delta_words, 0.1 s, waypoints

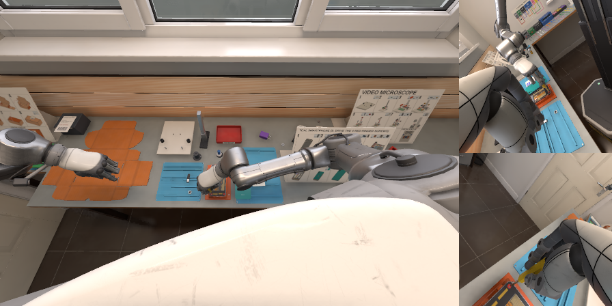R -89 717 231, -8 100 5, -94 -5 -33, 4, tips 17 38 133, 26 59 135, 8 58 135, -11 38 70. L -407 555 219, 17 98 0, -98 17 0, 0, tips 23 -48 87, 19 -52 135, 6 -47 80, -11 -44 71. Base. Head -18 60. Camera 828, 0 87 50, 100 0 0

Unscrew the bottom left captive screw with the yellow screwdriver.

R right 2 down 1 away 2 tipnear 1 ccw 42 tipright 1 close 4t503517494i498491496m499490495r500500500 L left 1 tipaway 0t500500500i499500500m500500500r500500500 B500500500 E501500
